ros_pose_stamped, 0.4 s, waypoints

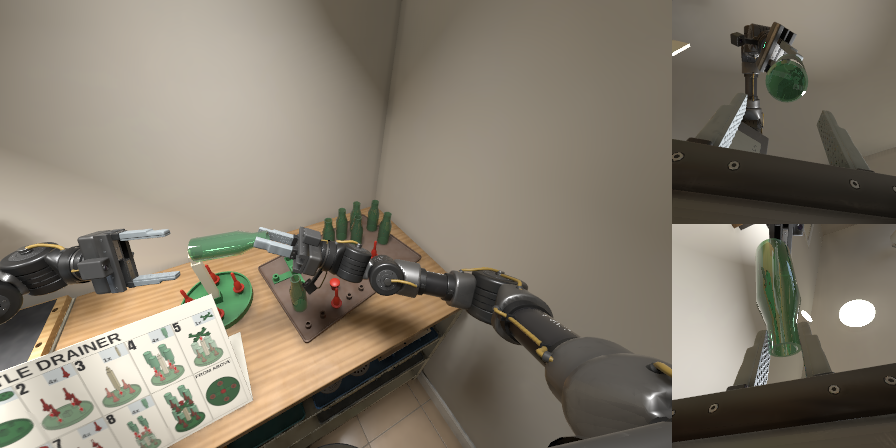R 496 85 383, 11 91 41, -98 2 20, 30. L 480 265 379, 0 -100 0, 45 0 89, 76. Base. Head -9 40. Camera 134 -13 711, 75 -12 -65, -15 -99 0
right_pose: {position: {x: 0.4961, y: 0.0853, z: 0.3834}, orientation: {x: -0.314, y: 0.445, z: 0.624, w: 0.561}}
right_gripper: {position: 0.0301}
left_pose: {position: {x: 0.4799, y: 0.2653, z: 0.3790}, orientation: {x: 0.688, y: 0.165, z: -0.162, w: 0.688}}
left_gripper: {position: 0.0760}
base: {forward: 0.0000, left: 0.0000, turn_left: 0.000}
head: {pan: -0.152, tilt: 0.702}

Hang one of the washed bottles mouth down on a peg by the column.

right_pose: {position: {x: 0.4801, y: 0.0973, z: 0.3802}, orientation: {x: -0.289, y: 0.414, z: 0.644, w: 0.574}}
right_gripper: {position: 0.0006}
left_pose: {position: {x: 0.4802, y: 0.2651, z: 0.3792}, orientation: {x: 0.688, y: 0.166, z: -0.163, w: 0.688}}
base: {forward: 0.0000, left: 0.0000, turn_left: -0.001}
